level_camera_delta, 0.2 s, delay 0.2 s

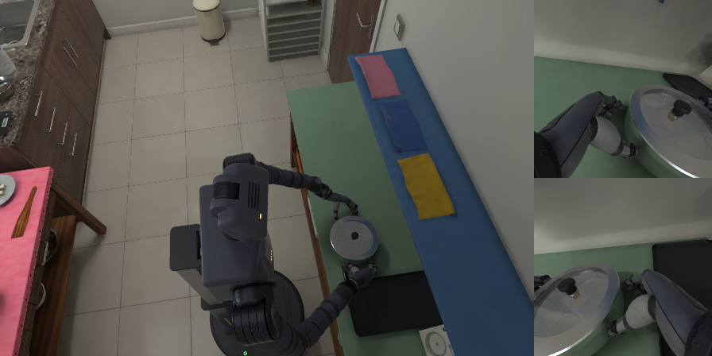R 309 1559 472, -1 67 75, 100 -3 4, 81, tips 14 0 126, 20 96 127, 4 97 126, -13 95 122, -27 92 108. L 275 1560 686, 22 67 -71, -96 3 -28, 77, tips 15 -3 126, 21 -95 126, 4 -96 125, -13 -94 122, -28 -95 107. Base. Camera 2378, -5 86 50, 100 6 0

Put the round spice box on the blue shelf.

R493501499505505502489t501508501i500496500m500498500r500500500l499503499 L493501500495495501483t500494499i500512499m500514500r500509500l500511503 B500500500
